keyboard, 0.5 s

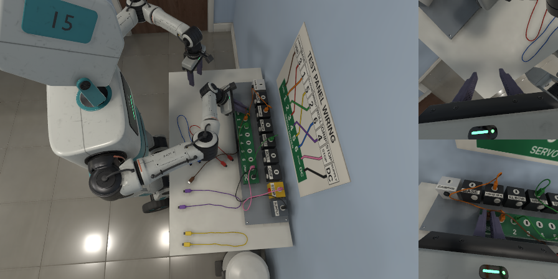R 185 1004 544, 71 71 5, 7 0 -100, 11. L -61 931 681, 0 100 0, -48 0 -88, 65. Base. Camera 1069, 1 93 36, 100 -1 0

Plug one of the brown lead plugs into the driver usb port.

R> d1 z13
